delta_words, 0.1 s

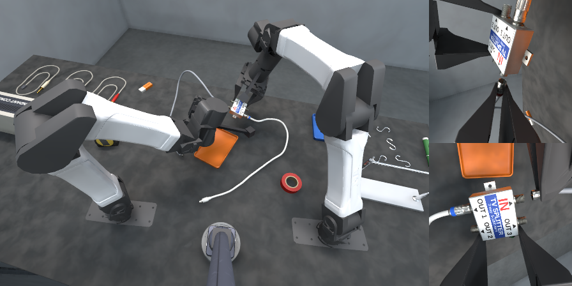R 90 512 510, -30 94 16, -89 -33 31, 44. L 24 499 483, 6 26 96, -40 89 -21, 10. Camera 633, 0 83 56, 100 0 0

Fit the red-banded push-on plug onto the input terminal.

R right 0 close 10 L right 6 down 1 near 2 tipaway 0 close 10
